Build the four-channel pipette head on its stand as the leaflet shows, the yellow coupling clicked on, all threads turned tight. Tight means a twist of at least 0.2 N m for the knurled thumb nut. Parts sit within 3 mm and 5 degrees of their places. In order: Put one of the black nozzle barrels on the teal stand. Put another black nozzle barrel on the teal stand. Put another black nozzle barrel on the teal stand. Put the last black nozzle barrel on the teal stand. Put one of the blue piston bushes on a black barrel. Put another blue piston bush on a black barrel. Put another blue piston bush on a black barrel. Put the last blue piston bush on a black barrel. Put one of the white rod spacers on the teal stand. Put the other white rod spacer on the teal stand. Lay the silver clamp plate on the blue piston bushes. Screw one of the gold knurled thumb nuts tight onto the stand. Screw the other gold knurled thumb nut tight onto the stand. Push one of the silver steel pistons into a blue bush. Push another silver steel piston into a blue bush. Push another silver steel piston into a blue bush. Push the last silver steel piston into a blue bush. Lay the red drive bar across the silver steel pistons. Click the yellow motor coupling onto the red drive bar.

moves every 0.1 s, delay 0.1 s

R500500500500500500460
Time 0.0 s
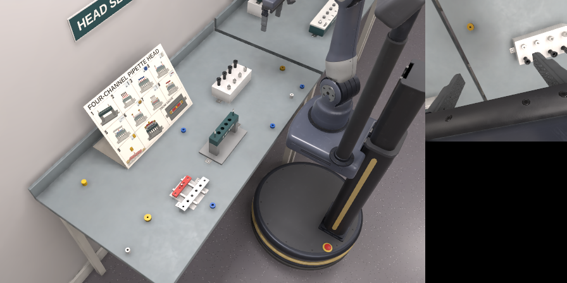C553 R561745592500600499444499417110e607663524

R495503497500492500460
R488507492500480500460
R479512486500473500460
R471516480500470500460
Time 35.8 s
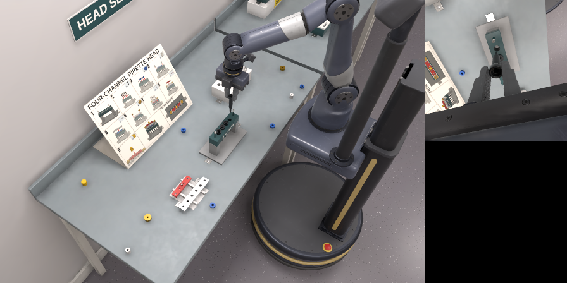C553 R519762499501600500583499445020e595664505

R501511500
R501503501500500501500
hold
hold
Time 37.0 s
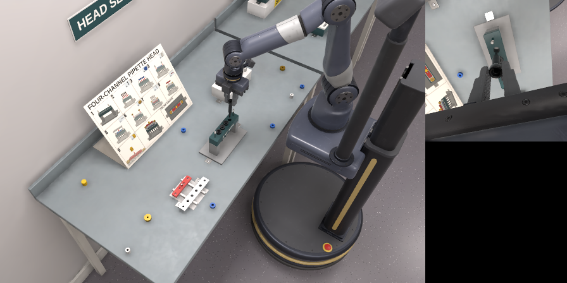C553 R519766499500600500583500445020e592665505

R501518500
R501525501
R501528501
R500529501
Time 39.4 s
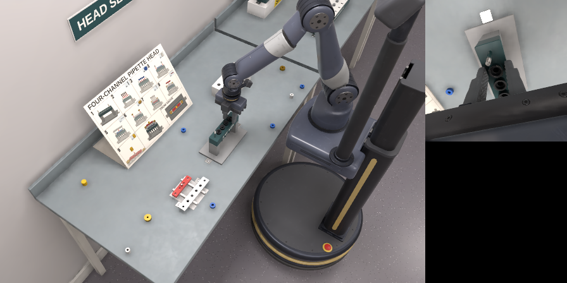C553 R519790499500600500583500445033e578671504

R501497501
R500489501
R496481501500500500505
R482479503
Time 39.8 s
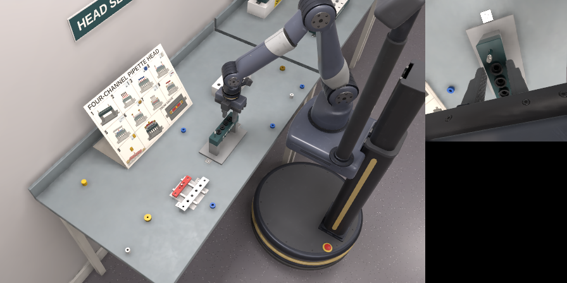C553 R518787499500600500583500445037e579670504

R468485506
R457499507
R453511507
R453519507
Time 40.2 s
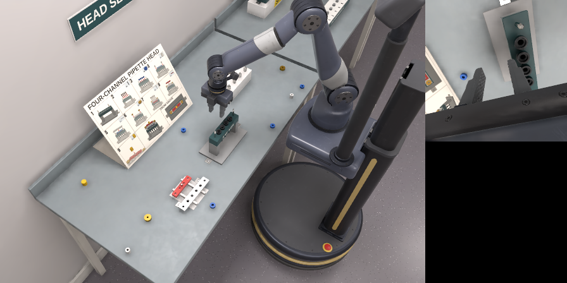C553 R503784501500600500583500445038e573673505

R456523507
R457526507
R460528507
R465528506
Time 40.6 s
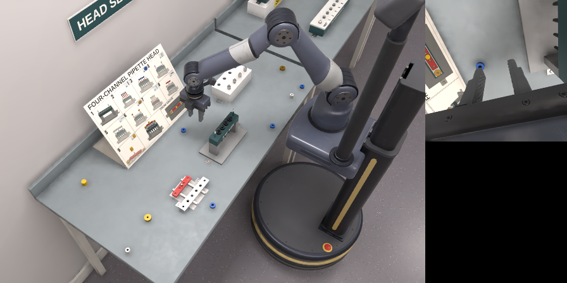C553 R483794504501600500583500445038e556686505

R472526504
R482521503
R490516502
R496507501
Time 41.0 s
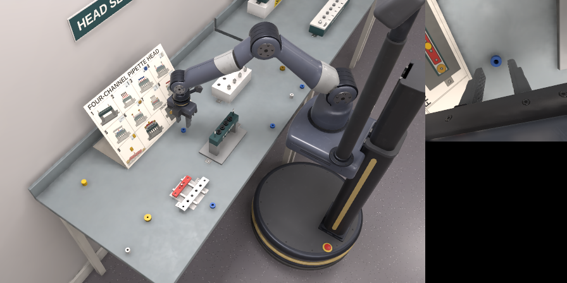C553 R472805506501600500583500445038e544700506

hold
hold
R502499500
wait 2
R502499500
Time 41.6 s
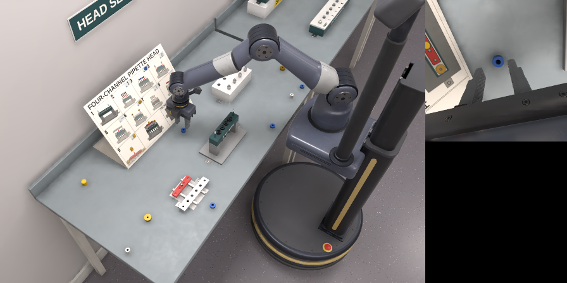C553 R471807506500600500583500445038e543701506

hold
hold
R501500500
R502506499
R502513498
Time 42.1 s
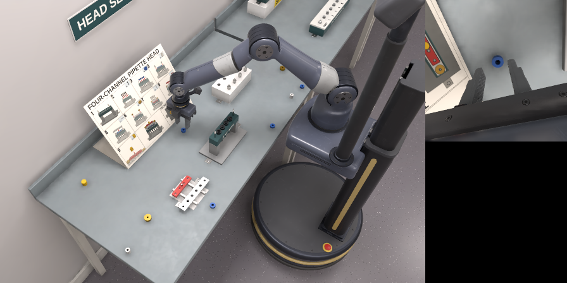C553 R472807505500600500583500445038e543701506

R502516498
R501515499
R501511500
R501507500
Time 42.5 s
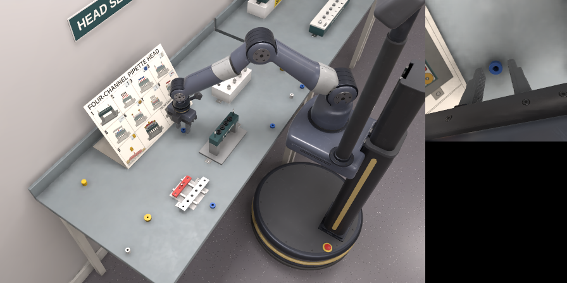C553 R472814505500600500583500445038e541704506

hold
hold
R501499501500500500462
hold
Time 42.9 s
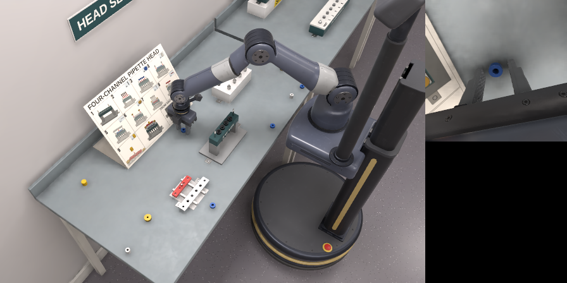C553 R472815505500600500583500445037e540706506

hold
hold
hold
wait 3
R504490498
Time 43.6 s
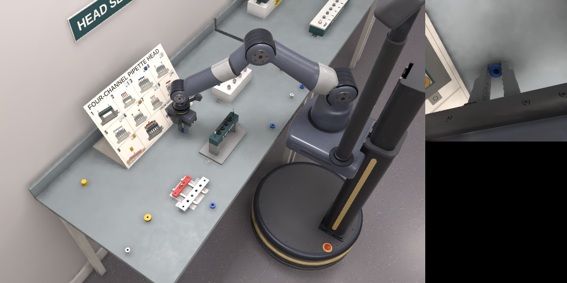C553 R472815505500600500583500445019e540706506

R509481495
R517474491
R523471487
R528468484
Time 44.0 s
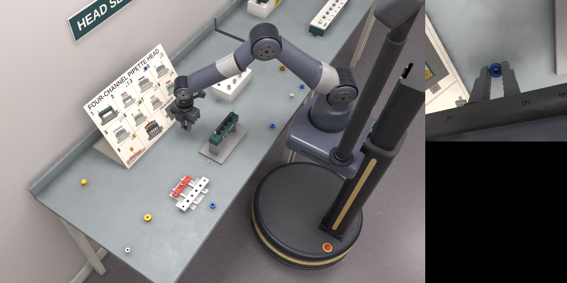C553 R477807502500600500583500445019e544700505

R531468483
R532469481
R532470481
R533472481
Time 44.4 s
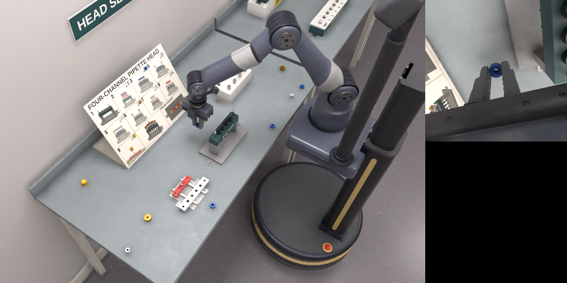C553 R490794494500600501583500445019e556686501

R534473481
R532477482
R528483484
R521491488
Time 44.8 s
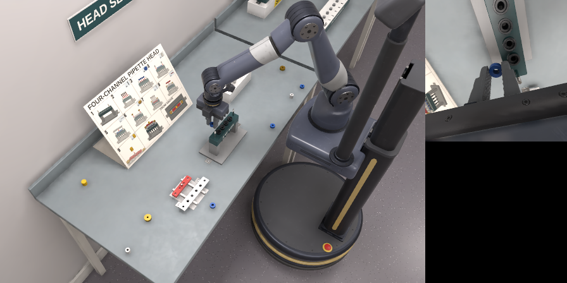C553 R503783486500600501583500445019e570676499

R515499492
R508502496
R503500499
hold
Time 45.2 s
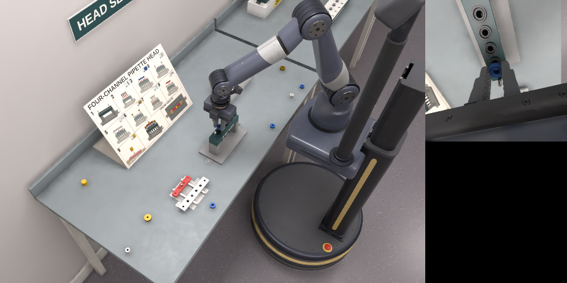C553 R508782482500600501583500445019e575673497

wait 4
R500500501
hold
hold
hold
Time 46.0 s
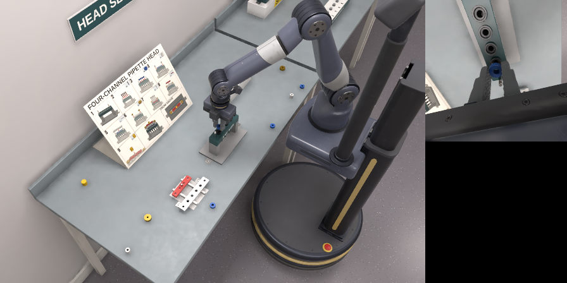C553 R508782483500600500583500445019e575673497

R501503500
R500508500
R500509500
R501507501
R501505501
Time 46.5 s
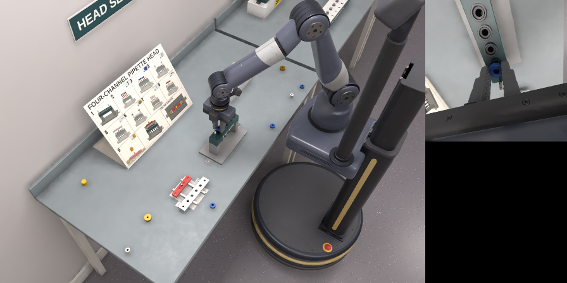C553 R508785482500600501583500445019e573674497

R501505501
R500505500
R501507500
R501509501
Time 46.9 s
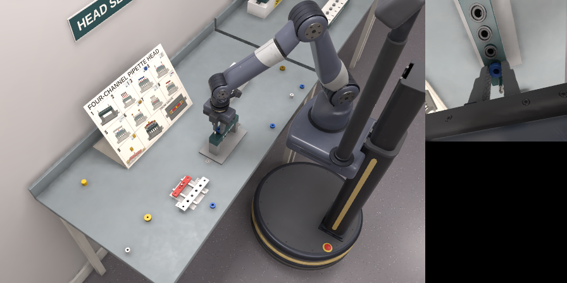C553 R508787482500600500583500445019e572674497

R501511501
R501513501
R501514501
hold
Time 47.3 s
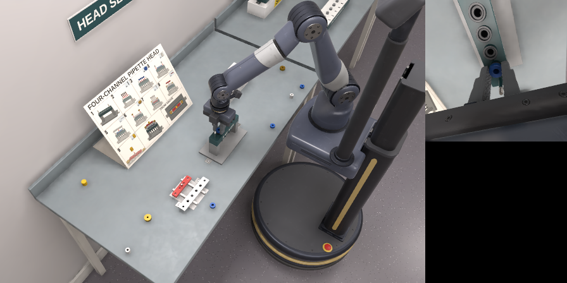C553 R508788482500600500583500445019e571675497

hold
R501507501
R501501501500499500514
R501500501
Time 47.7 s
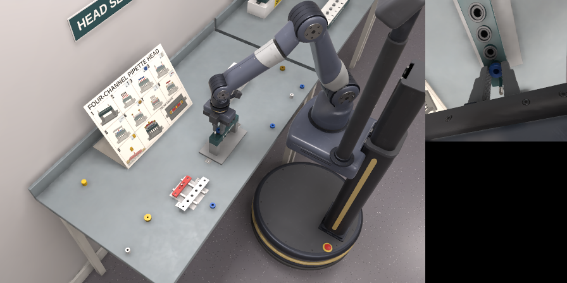C553 R508788482500600500583500445019e572675497

hold
hold
R501496500
R501488500
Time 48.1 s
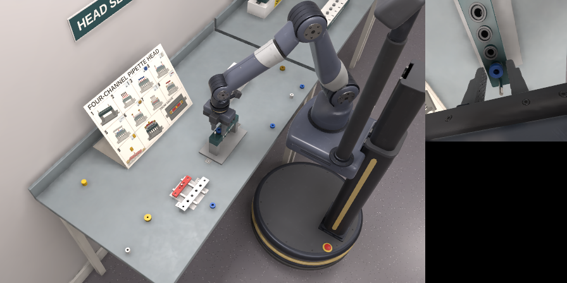C553 R508788482500600500584500445033e572675497

R501479499500500500505
R500474489
R499475476
R497487463
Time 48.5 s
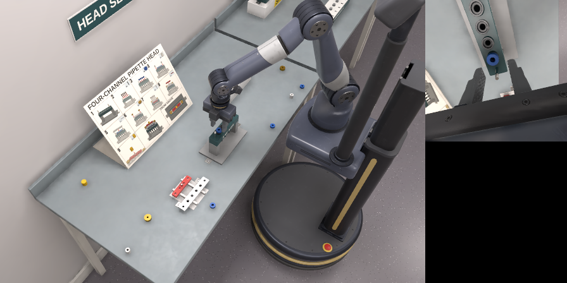C553 R508779479500600500584500445038e575673497

R497501455
R497511453
R497516454
R497519455
